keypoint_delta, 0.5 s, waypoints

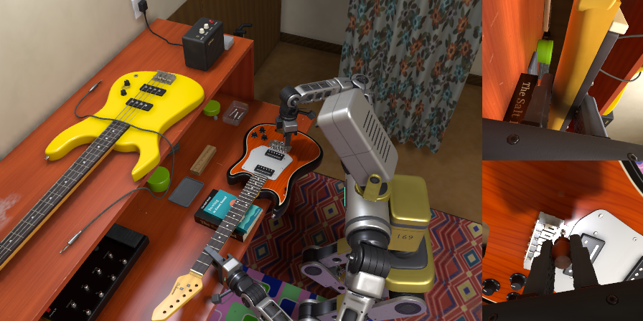R 138 1260 1275, -2 100 -5, 15 -5 -99, 17. L -139 1283 800, -68 1 73, 3 -100 5, 22. Base. Camera 1368, -2 73 68, 100 3 0

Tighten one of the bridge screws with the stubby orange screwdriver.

R500500500486498468514502532 L500504500499523499501479501 B500500500
